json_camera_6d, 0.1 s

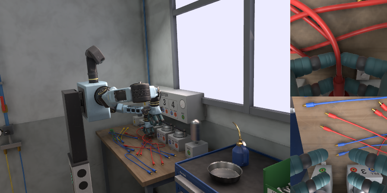R 68 189 1411, 7 98 17, -43 -13 89, 23, tips 19 -20 109, 19 20 109, -19 20 109, -19 -20 109. L 31 337 1880, 8 98 17, -44 -12 89, 0, tips 19 8 108, 19 -9 108, -19 -11 105, -19 12 105. Base. Camera 674, -7 -98 -17
{"right": {"position": [0.068, 0.189, 1.411], "rotation": [-0.899, 0.133, -0.417, -0.433, -0.126, 0.893], "gripper": 0.023, "thumb": [0.019, -0.020, 0.109], "index": [0.019, 0.020, 0.109], "middle": [-0.019, 0.020, 0.109], "ring": [-0.019, -0.020, 0.109]}, "left": {"position": [0.031, 0.337, 1.880], "rotation": [-0.896, 0.141, -0.422, -0.438, -0.118, 0.891], "gripper": 0.000, "thumb": [0.019, 0.008, 0.108], "index": [0.019, -0.009, 0.108], "middle": [-0.019, -0.011, 0.105], "ring": [-0.019, 0.012, 0.105]}, "base": [0.000, 0.000, 0.000]}

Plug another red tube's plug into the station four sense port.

{"right": {"position": [0.068, 0.189, 1.412], "rotation": [-0.899, 0.130, -0.418, -0.433, -0.126, 0.893], "gripper": 0.024, "thumb": [0.019, -0.020, 0.110], "index": [0.019, 0.020, 0.109], "middle": [-0.019, 0.020, 0.109], "ring": [-0.019, -0.020, 0.109]}, "left": {"position": [0.043, 0.334, 1.886], "rotation": [-0.896, 0.141, -0.420, -0.437, -0.119, 0.892], "gripper": 0.000, "thumb": [0.019, -0.010, 0.090], "index": [0.019, 0.016, 0.080], "middle": [-0.019, 0.010, 0.084], "ring": [-0.019, -0.009, 0.084]}, "base": [0.000, 0.000, 0.000]}
